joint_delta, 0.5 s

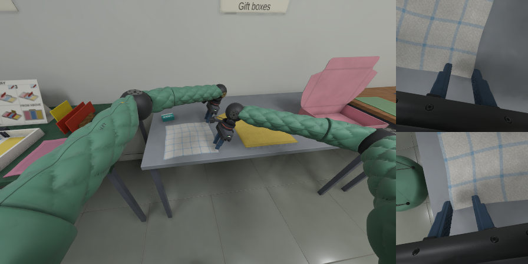R joints 74 53 -81 118 90 -74 -32, 665 -154 38, -4 35 -94, 100 9 -1, 34. L joints 90 -2 -101 55 86 -98 152, 918 -134 38, -3 34 -94, 100 9 0, 34. Torso joints 577. Base. Camera 151 -12 548, 78 -6 -63, -8 -100 0

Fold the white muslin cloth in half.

R488496495497486510500500 L489501498498492506500500 B500500500
